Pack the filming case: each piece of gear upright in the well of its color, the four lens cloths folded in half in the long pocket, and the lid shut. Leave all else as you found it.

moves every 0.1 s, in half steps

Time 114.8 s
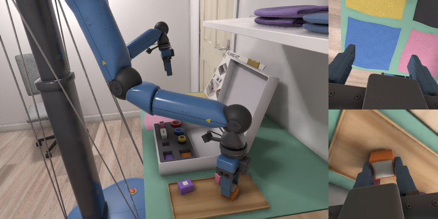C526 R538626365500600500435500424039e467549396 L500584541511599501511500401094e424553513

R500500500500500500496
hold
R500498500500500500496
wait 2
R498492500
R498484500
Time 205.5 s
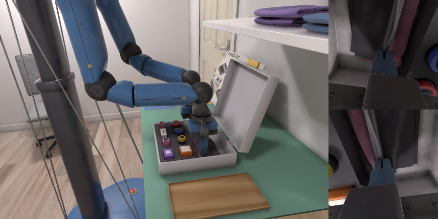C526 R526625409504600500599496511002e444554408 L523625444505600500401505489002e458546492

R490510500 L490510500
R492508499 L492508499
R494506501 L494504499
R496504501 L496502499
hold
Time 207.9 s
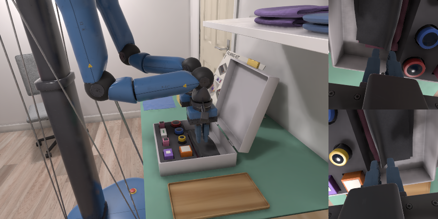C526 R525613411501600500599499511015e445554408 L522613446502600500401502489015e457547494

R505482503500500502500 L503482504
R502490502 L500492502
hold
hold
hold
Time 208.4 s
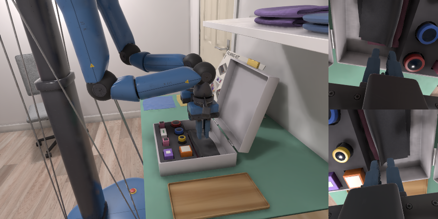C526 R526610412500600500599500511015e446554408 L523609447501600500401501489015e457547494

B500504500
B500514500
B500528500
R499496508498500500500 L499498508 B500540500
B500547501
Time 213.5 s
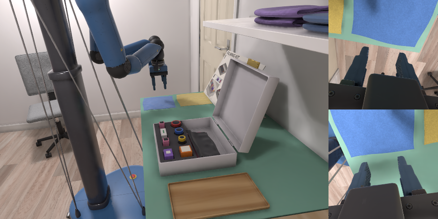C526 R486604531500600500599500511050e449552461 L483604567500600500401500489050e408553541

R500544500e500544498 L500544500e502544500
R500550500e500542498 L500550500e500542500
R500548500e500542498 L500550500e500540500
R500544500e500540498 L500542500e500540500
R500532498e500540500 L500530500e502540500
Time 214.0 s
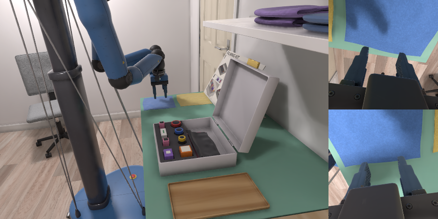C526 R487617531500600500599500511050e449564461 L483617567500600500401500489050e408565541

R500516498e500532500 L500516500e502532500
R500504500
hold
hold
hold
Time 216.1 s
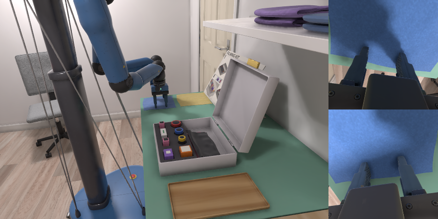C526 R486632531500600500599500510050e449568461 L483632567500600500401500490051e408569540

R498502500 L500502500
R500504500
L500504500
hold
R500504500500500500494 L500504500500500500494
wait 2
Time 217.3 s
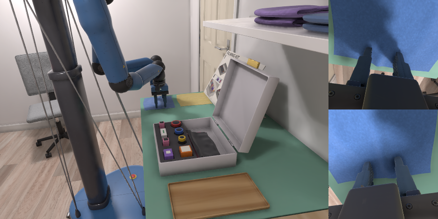C526 R486632531500600500599500510040e449568461 L483632567500600500401500489040e408569541

hold
L500502500498500500500
R500504500500500500494 L500504500498500500495
hold
hold
hold
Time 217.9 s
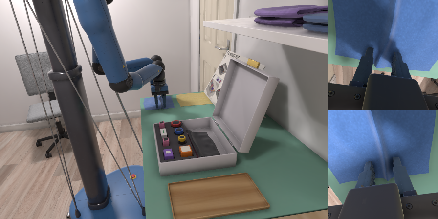C526 R486632531500600500599500511034e449567461 L483632567500600500401500490034e408569541

R502504500500500500494 L500504500500500500495
hold
hold
hold
R500504500500500500495 L498504500500500502494
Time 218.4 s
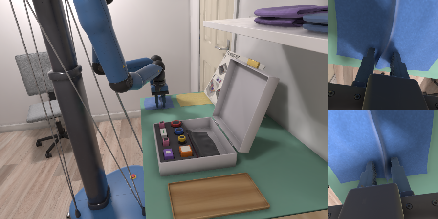C526 R486632531500600500599500511029e449567461 L483632567500600500401500490030e408569541

hold
hold
hold
R500502500500500500494 L500506500498500500495
hold
R502504500
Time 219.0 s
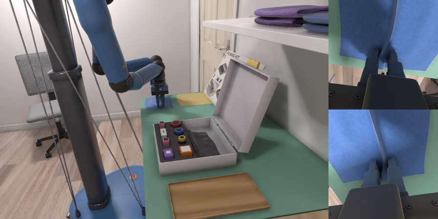C526 R486632531500600500599500511019e449567461 L483632567500600500401500490020e408569541

L498504500
R500504500500500500495 L498504500500500500494
hold
hold
hold
R500504500500500500493 L500506500500500502493
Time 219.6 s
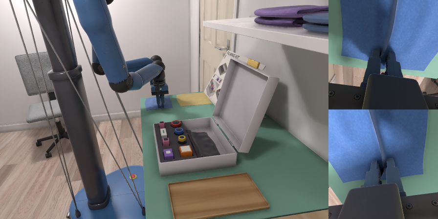C526 R486632531500600500599500511014e449567461 L483632567500600500401500490014e408569540

R500502500500500500493 L500506500500500502493
R500504498500500500495 L500504500
hold
L500506500
hold
R500506498
hold
hold
hold
hold
L500504500
hold
L500506500
hold
hold
hold
hold
hold
hold
L500504500
hold
L500506500
hold
hold
hold
hold
hold
hold
hold
hold
L500504500
hold
L500506500
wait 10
L500504500
hold
L500506500
hold
hold
hold
hold
hold
R502502498 L500500500
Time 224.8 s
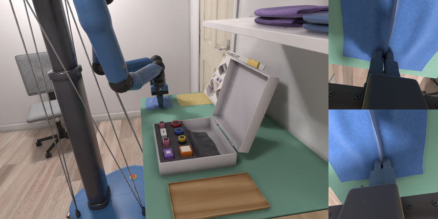C526 R486632531500600500599500511002e449568461 L483632567500600500401500490007e408569541

R502496498 L500494500
R502488500 L500488500
R502480500 L500480500500500498500
R502472500 L500472500
R504464499 L502464498
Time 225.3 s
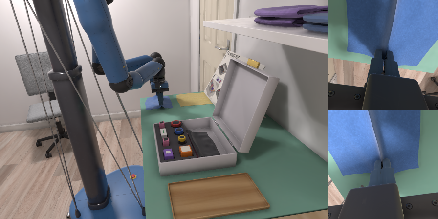C526 R487627531500600500599500511002e449568461 L483626567500600500401500489004e407569540

R508456499500500498500 L506456497500500498500
R512450496499500496500 L510450497499500496495
R515446492501500494500 L515446492499500494500
R522446485501500494500 L520444487501500492500
R531450475501500492500 L529450477501500492500
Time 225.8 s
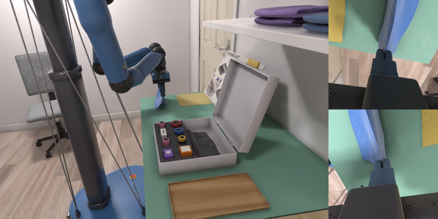C526 R491612529505600501599495511002e449568460 L487612565506600500401506489003e408569541

R538456468501500490500 L538456468501500492500
R543464461499500490500 L543462461501500492500
R544468459501500492500 L544466459501500490500
R544468459501502490500 L546468459501500490500
R544470457501502490500 L544468457501500492500
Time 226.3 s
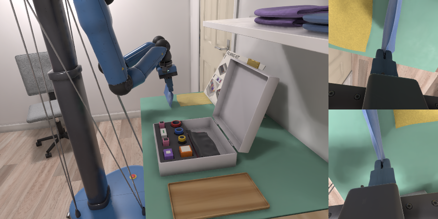C526 R503602518514599502598486510002e450568456 L499602554514599502402514489003e414570546

R542474453499500492500 L542472453499500492500
R539478450499500494500 L539478450499500492500
R536482446499500494500 L537484448499500494500
R534486442501500494500 L536486444499500496500
R532488443501500494500 L534488444499500496500
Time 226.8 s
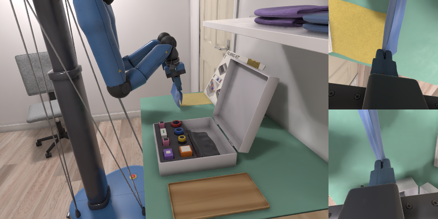C526 R513597505519598502598481510002e449569451 L509597541519598502402519489003e424571547

R532488445 L531488447501500496500
R531490449499500496500 L529488449501500496500
R527492453 L525490454499500496500
R522492460497500496500 L523492462499500496500
R517492467497500496500 L520492469
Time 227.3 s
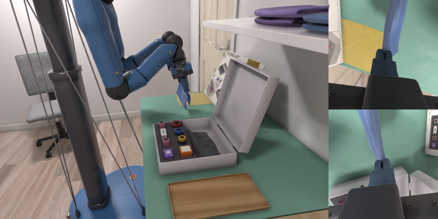C526 R521595491522598503597478511002e448570447 L517594527523597502403523489003e433570545

R515494476499502496500 L515494476500500498500
R511496480 L511496480
R508496485500500498500 L508496485500500498500
R506498489 L507496491
L503498495
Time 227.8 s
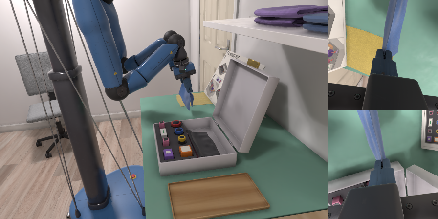C526 R524594486524597503597476510002e448570446 L520593522524597502404524489003e437570543

hold
R500498500
hold
hold
hold
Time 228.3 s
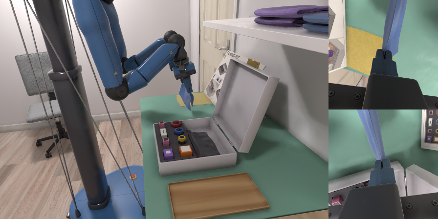C526 R524593486524597502597476510002e448570446 L520593522524597502404524489003e437570543

hold
hold
hold
hold
hold
R501500494 L501500496
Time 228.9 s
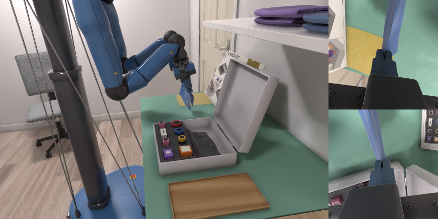C526 R524593486524597502597476510002e448570446 L520593522524597502404524489003e437570543

R502498490 L502498490
R502498486 L502498484
R501498480 L501498482
R504498473 L504498475
R505496469 L505498469
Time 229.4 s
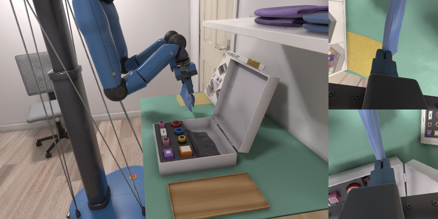C526 R525593480524597503597476510002e447570445 L521593516524597502404524489003e439570542

R507494463 L506496461
R507496454 L507496454
R508498446 L508498446500502500500
R507498440 L509498440
R509498436500500502500 L509498436500500500500
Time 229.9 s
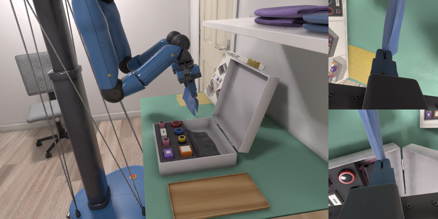C526 R526592468524597503597476510002e445570442 L523592504524597502403524490003e445568537

R508500432 L506500432500500502500
R508500430498500502500 L508500430
R508500430 L508500430498500502500
R508500430498500502500 L508500430498500502500
R508500432498500502500 L508500432498500502500
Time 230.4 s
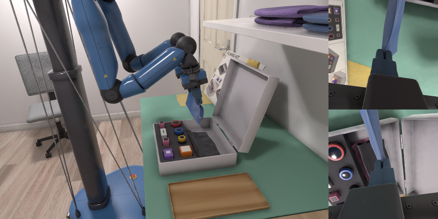C526 R529592447521598503597479511002e445570440 L525592483521598503403521490003e452565527

R508500432498500502500 L508500430
R508500430498500502500 L508500430498500502500
R508500430498500502500 L508500430
R508500430498502502500 L508500430500500502500
R510500430498500502500 L506500430500500502500
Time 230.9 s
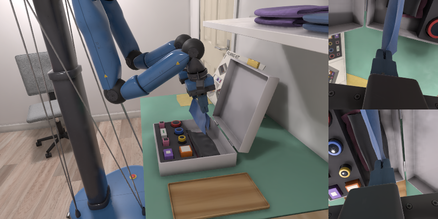C526 R531593428518598502598481510002e449570438 L527593463519598503402519489003e460558516

R512502431498500502500 L510500432498502502500
R519512440499500504500 L519510440499502504500
R529522451499500506500 L531522451499500506500
R537530466499500508500 L537530464497500509500
R543534475497500509500 L541532476497500509500
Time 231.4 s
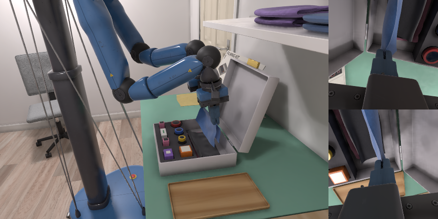C526 R539598414512599502599488511002e458568434 L535598449513599502401513490003e469548505

R538534482497500509500 L540532482497500509500
R530530487499502506500 L534532487499500506500
R521528493499502504500 L523530493499500504500
R516526496498500502500 L516528498498500502500
R510524499 L510522502
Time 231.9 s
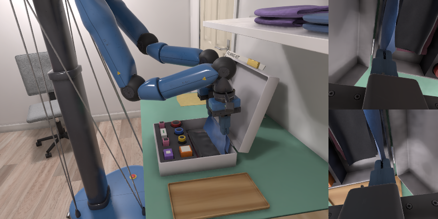C526 R546607411507600500599493511002e466566432 L542607447508600501401508489003e478537500

R508518501500500500500 L509516503
R506514501 L506514501500500502500
R504510501 L504512499
L502506500
R500500500
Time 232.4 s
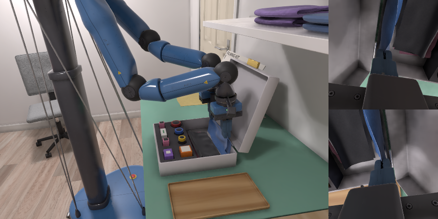C526 R547610411507600501599493511002e467566432 L543610447507600501401507489003e480534498

hold
hold
hold
R498498500 L498498500
R498496500 L498496498
R496494501 L494494499
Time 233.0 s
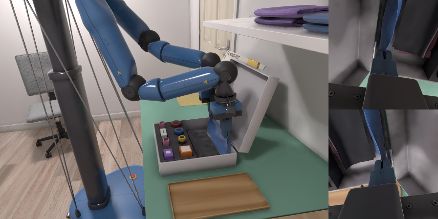C526 R547610411507600501599493511002e467566432 L543609447507600501401507489003e480534499

R492492499 L492492499
R488492500500498502500 L488492500
R486492500 L486492500
R482496499 L482496499
R477500497 L478502499
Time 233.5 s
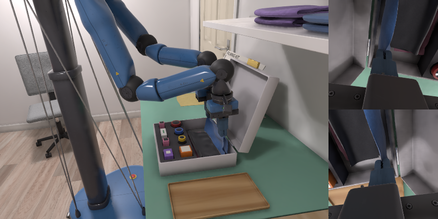C526 R543608411506600501599494511002e465566432 L539608447507600501401507489003e477539500

R473506498 L475506498
R473510496 L473512498
R475516498 L475516498
R480518499 L479518497
R480520499 L481520497
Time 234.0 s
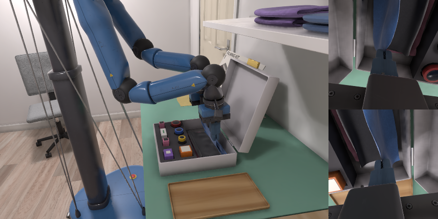C526 R537612410506600501599494511002e458568433 L533612446507600501401507489003e472543501

R481520497 L480522499
R479520497 L480522499
R480520499 L481520497498500500500
R480520499 L479520497
R479522497 L480520499
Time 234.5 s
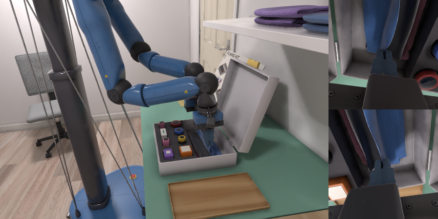C526 R531618410506600501599494511002e453569435 L527618445507600500401507489003e469546502

R481520497 L482520499
R480520499 L482520499
R482520499 L482520499
R484518498 L484516498
R486514498 L486514498500500502500
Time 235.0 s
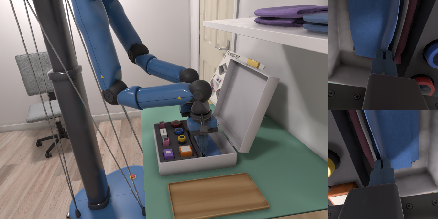C526 R526623409506600501599494511002e448570436 L522623445507600500401507489003e466549503

R488512498500500502500 L488512498
R490510499 L490510499500500502500
R492508501 L492508501
R494506501 L494506499
R496504499500500502500 L496504499500500502500
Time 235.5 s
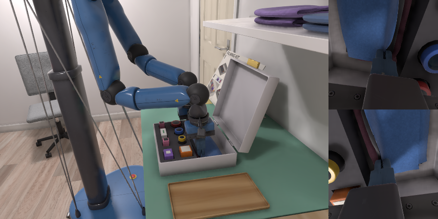C526 R524626409505600501599494511002e446570437 L520625445506600501401506489003e465549503

L498500500
hold
hold
R498498502
hold
hold
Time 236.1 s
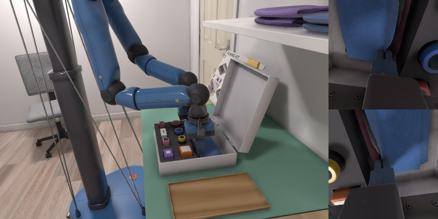C526 R524626409505600501599495511002e446570437 L520626445505600501401505489003e465549502

L498500502
hold
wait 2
R500500500500500500513 L500498500500500500513
hold
hold
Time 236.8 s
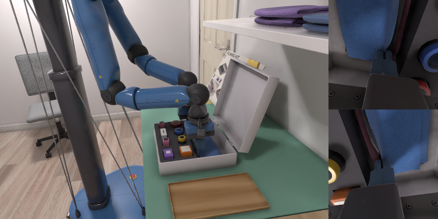C526 R524626409505600501599495511002e446570437 L520625445505600501401505489003e465549503

hold
hold
hold
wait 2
R500494500 L500494500
R498486500 L498488500
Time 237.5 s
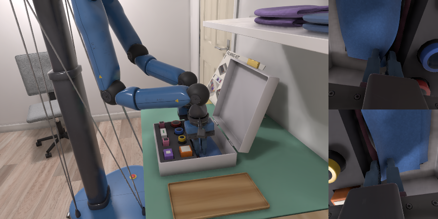C526 R524625409505600501599495511015e446570437 L520625445505600501401505489016e465549503

R498482500 L498482500498500502500
R498480500500500502500 L498478502
R500474502499500504500 L501474504500500502500
R503468504 L501470504500500502500
R503462508501500504500 L503462508499500504500
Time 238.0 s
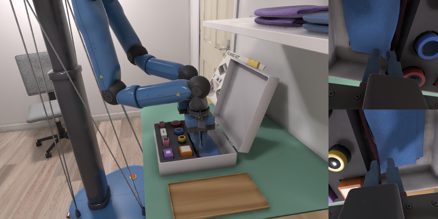C526 R524619409503600500599497511015e447570436 L520619445503600500401503489016e464550504

R506458515501500504500 L506458515
R509460531499500504500 L509462531501500504500
R507468545499500504500 L507468547501500504500
R503480560 L503482562
R501492573 L501494573
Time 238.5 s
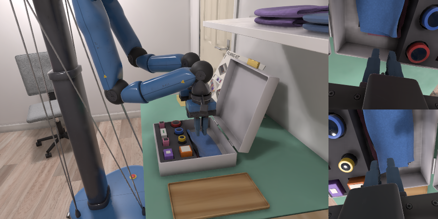C526 R525610419500600500599500511015e450570437 L521610456500600499401500489016e463555511

R500498581 L500500581
R499500585502500500535 L498500583500500502535
R499498587 L499500585
R499498587 L499500587
R499500587 L499500589502500500500
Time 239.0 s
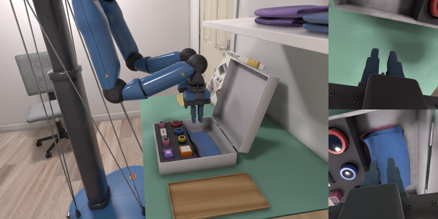C526 R525609440500600500599500511016e448570440 L521609476500600499401500489018e457562525

R499500589 L501500589
R499498589 L499500587
R499498587 L499500587
R501498587 L499500587
R501498589 L501500587
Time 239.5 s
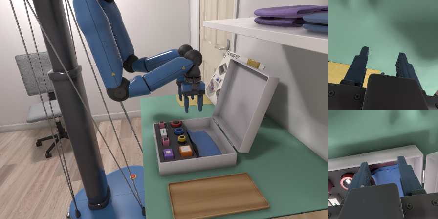C526 R525609467500600500599500511050e451570444 L521609503500600499401500489051e450567536

R505500588 L507500588
R511504585 L511502587
R515504587 L513506587
R517504586 L517506584
R519504584 L519506584
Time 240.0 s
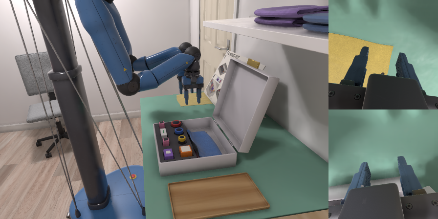C526 R528610491500600500599500511050e460567452 L524610527500600499401500489051e447568543

R519504584 L519506584
R517504584 L519506584
R517504584 L518504582
R516504581 L516504581
R515504575 L515504577
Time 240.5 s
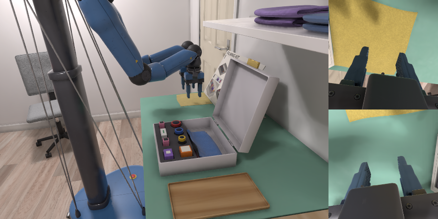C526 R532611512500600500599500511050e470561465 L529612548500600500401500489051e450567548

R514504569 L514506569
R515506562500500500500 L515508560
R514510553 L514512551
R514516542 L514516542
R513518532 L513518534
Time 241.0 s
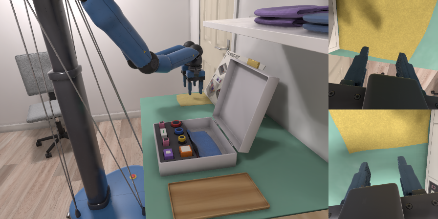C526 R537615531499600500599501511050e478553477 L533615567500600500401500489051e455566552

R510516527 L510516527
R509512521 L509512521
R507510517 L507510517
R506508513 L506508513
R506506511 L505508509
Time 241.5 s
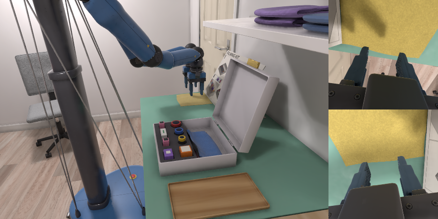C526 R539618536499600500599501511050e482547482 L536619572500600500401500489051e458565554

L503504506
hold
hold
hold
hold
R500508500 L500506500
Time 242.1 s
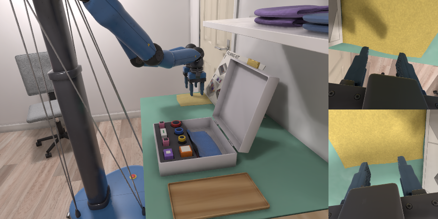C526 R539619537500600500599500511050e483546483 L536619573500600500401500489051e458564555

R500516500 L500514500
R498526500 L500524498
R498534500 L498532498
R498538500500502498500 L498536498
R500534500 L500534500
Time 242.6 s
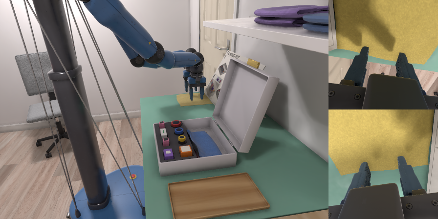C526 R539627537500600500599500511050e484544484 L536627573500600500401500489051e458564555

R500526500 L500526500
R500518498 L500516500
R498510498 L500508500
hold
hold
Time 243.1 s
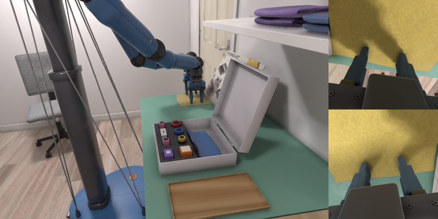C526 R539631537500600500599500510050e485543485 L536631573500600500401500489051e459564555

hold
R500500500 L498502500
R500504500 L500504500
R500506500 L500504500
R500506500 L500504498
R500508500
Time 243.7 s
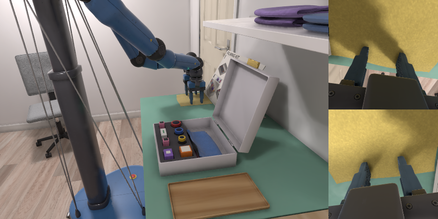C526 R539632537500600500599500510050e486542486 L536632573500600500401500489051e459564555

R500506500 L500504500
L500506500
L500506500
R500506500500500500494 L500506500498500500494
hold
